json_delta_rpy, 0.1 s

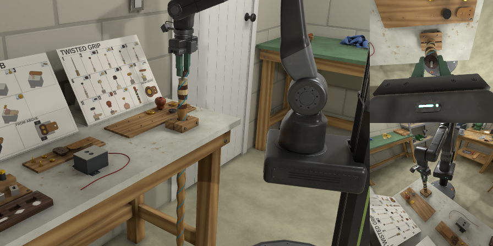R 483 -104 210, 0 -1 -100, -41 -91 1, 30. Base. Camera 169 1306 600, 20 -91 -37, -98 -22 2

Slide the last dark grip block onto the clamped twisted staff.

{"arm": {"position": {"x": 0.1, "y": -0.5, "z": -4.2}, "grip": 0.00}}
